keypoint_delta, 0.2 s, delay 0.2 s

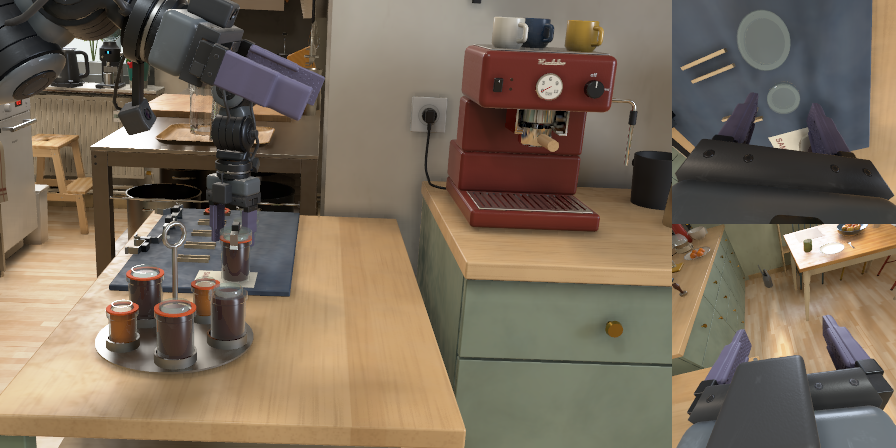R -28 74 669, 93 36 -8, -8 -1 -100, 94. L -182 444 1417, 0 100 -1, 87 0 -49, 63. Base. Camera 1302, 1 28 96, 100 -4 0

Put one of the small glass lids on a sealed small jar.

L500524500 B500500500
